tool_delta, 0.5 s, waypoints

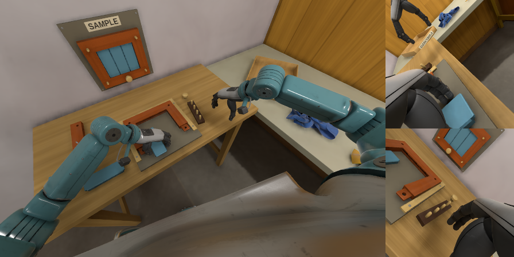R 124 429 385, 0 100 0, -63 -1 77, 75, tips 15 2 124, 21 91 125, 4 92 125. L -140 513 258, 0 100 0, -84 -1 -55, 61, tips 15 -9 124, 21 -85 125, 4 -85 125. Base. Camera 1403, 0 82 57, 100 0 0

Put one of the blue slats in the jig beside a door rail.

R500500500500500500501t500500500i500500500m500501500 L499500503500500500484t500492500i500509500m500509500
